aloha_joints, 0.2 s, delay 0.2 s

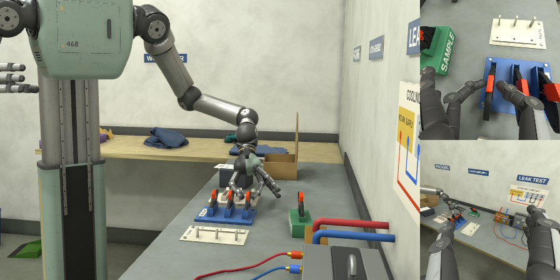R joints -14 45 30 116 -65 35 122, 455 -264 436, 42 91 -7, 89 -40 20, 126, tips 0 -75 145, 23 74 147, 0 74 147, -23 74 147. L joints -24 35 21 94 -58 -13 103, 422 403 70, 54 -37 -76, -65 -76 -9, 18, tips 0 20 142, 23 -96 134, 0 -16 145, -23 -96 135. Torso joints 905. Base. Camera 1595 -495 477, -83 53 -15, 54 84 0
[-0.411, 0.607, 0.364, 1.649, -1.005, -0.221, 1.792, 0.15, 0.000, 0.020, 0.142, 0.023, -0.096, 0.134, 0.000, -0.016, 0.145, -0.023, -0.096, 0.135, -0.240, 0.786, 0.526, 2.029, -1.140, 0.607, 2.125, 1.00, 0.000, -0.075, 0.145, 0.023, 0.074, 0.147, 0.000, 0.074, 0.147, -0.023, 0.074, 0.147, 0.905, 0.000, 0.000, 0.000]

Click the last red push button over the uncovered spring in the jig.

[-0.412, 0.606, 0.364, 1.650, -1.004, -0.222, 1.791, 0.13, 0.000, 0.016, 0.144, 0.023, -0.103, 0.128, 0.000, -0.019, 0.146, -0.023, -0.103, 0.128, -0.240, 0.786, 0.526, 2.030, -1.140, 0.606, 2.125, 1.00, 0.000, -0.075, 0.145, 0.023, 0.074, 0.147, 0.000, 0.074, 0.147, -0.023, 0.074, 0.147, 0.905, 0.000, 0.000, 0.000]
